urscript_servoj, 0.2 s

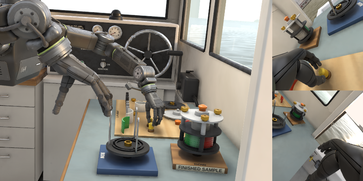R joints 124 99 -106 111 96 -71 -7, 423 -440 269, 0 1 -100, 94 34 0, 81, tips 13 -10 103, 18 89 104, 3 90 105, -11 90 102, -24 88 86. L joints 76 54 -98 96 86 -35 -10, 539 188 50, 0 0 -100, -64 77 0, 25, tips 13 -21 104, 20 -58 105, 5 -58 105, -8 -34 56, -18 -32 50. Torso joints 774. Base. Camera 596 -1068 467, -10 97 -23, 99 12 7
servoj([2.1617, 1.7275, -1.8526, 1.9344, 1.6781, -1.2421, -0.1214]) # right
rq_move(0) # right
set_thumb([0.013, -0.010, 0.103]) # right
set_index([0.018, 0.089, 0.104]) # right
set_middle([0.003, 0.090, 0.105]) # right
set_ring([-0.011, 0.090, 0.102]) # right
set_little([-0.024, 0.088, 0.086]) # right
servoj([1.3283, 0.9453, -1.7027, 1.6755, 1.4935, -0.6194, -0.1719]) # left
rq_move(176) # left
set_thumb([0.013, -0.021, 0.104]) # left
set_index([0.020, -0.058, 0.105]) # left
set_middle([0.005, -0.058, 0.105]) # left
set_ring([-0.008, -0.034, 0.056]) # left
set_little([-0.018, -0.032, 0.050]) # left
set_torso([0.774])
set_base([0.000, 0.000, 0.0000])

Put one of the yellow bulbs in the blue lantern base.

servoj([2.2191, 1.7310, -1.9036, 1.9349, 1.6709, -1.2510, -0.1207]) # right
servoj([1.3182, 0.9311, -1.7319, 1.6536, 1.4911, -0.5819, -0.1797]) # left
rq_move(200) # left
set_thumb([0.013, -0.025, 0.104]) # left
set_index([0.020, -0.053, 0.105]) # left
set_middle([0.005, -0.053, 0.105]) # left
set_ring([-0.009, -0.034, 0.056]) # left
set_base([0.000, 0.000, 0.0001])
